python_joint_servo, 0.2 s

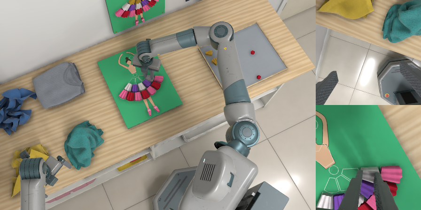R joints 97 50 -108 97 -86 79 116, 614 -335 851, -4 -1 -100, -94 -35 4, 24. L joints 123 52 -103 102 -68 98 -130, 560 323 1104, 0 0 -100, 0 -100 0, 128. Torso joints 641. Base. Camera 118 228 2479, 21 -27 -94, -81 -59 -1
right.servo_j([1.699, 0.871, -1.884, 1.698, -1.497, 1.380, 2.021])
right.gripper.move(0.024)
left.servo_j([2.139, 0.905, -1.805, 1.787, -1.188, 1.710, -2.273])
left.gripper.move(0.128)
torso.move(0.641)
base.move(0.000, 0.000, 0.000)

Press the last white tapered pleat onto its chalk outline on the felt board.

right.servo_j([1.695, 0.884, -1.880, 1.720, -1.521, 1.350, 2.036])
left.servo_j([2.139, 0.905, -1.805, 1.786, -1.188, 1.710, -2.273])
